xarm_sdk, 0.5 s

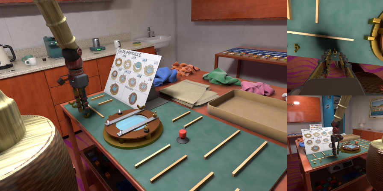R 375 300 67, 0 0 -100, 17 -99 0, 28. Base. Camera 109 -586 487, 53 75 -40, 79 -61 -8
arm.set_servo_cartesian([374.9, 299.6, 66.6, 179.9, -0.1, 9.9])
arm.set_gripper_position(181)
base.move(0.0, 0.0, 0.0)

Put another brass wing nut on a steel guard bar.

arm.set_servo_cartesian([374.9, 301.2, 34.0, 180.1, 0.1, 10.4])
arm.set_gripper_position(1)
base.move(-0.1, -0.1, 0.0)
